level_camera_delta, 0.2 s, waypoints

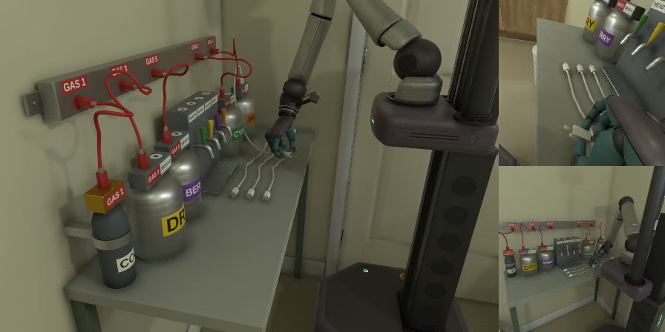R 119 472 1099, 21 95 -23, -74 0 -67, 4, tips 18 33 106, 18 62 107, 6 43 65, -10 40 59, -21 40 53. Base. Camera 508, 0 41 91, 100 0 0

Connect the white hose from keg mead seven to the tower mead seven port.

R501496500500500500496t501505498i500497499m500501498r500501498l500501499 B500500500
